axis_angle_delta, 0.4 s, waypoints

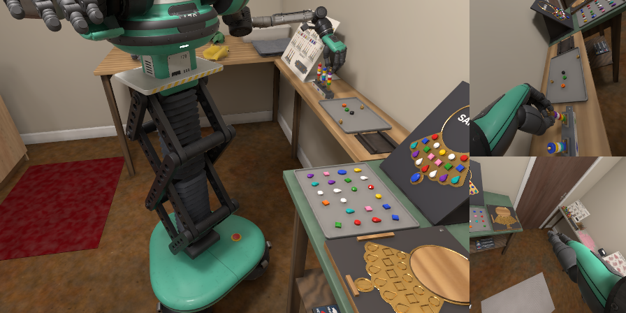R 342 -377 1263, 0 0 -100, 100 0 0, 30, tips 55 104 74, 27 143 97, 5 153 102, -18 145 97, -40 123 85. L 157 655 917, 1 0 -100, -99 15 -1, 4, tips 15 -36 124, 21 -58 126, 4 -51 124, -13 -50 122, -28 -52 110. Base. Camera 799 -507 1334, -62 57 -55, 70 72 -4

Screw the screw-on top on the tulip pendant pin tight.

right gripper: 2.9; thumb: 0.0 0.0 0.0; index: 0.0 0.0 0.0; middle: 0.0 0.0 -0.1; ring: 0.0 0.0 0.0; little: 0.0 0.0 0.0
left position: 0.1 0.0 0.0; rotation: 0.00 0.02 -1.00 17.3; gripper: 0.0; thumb: 0.2 -1.4 -0.5; index: -0.1 1.4 -0.6; middle: 0.0 0.0 0.0; ring: 0.0 0.0 0.0; little: 0.0 -0.1 0.0
base: 0.0 0.0 0.0
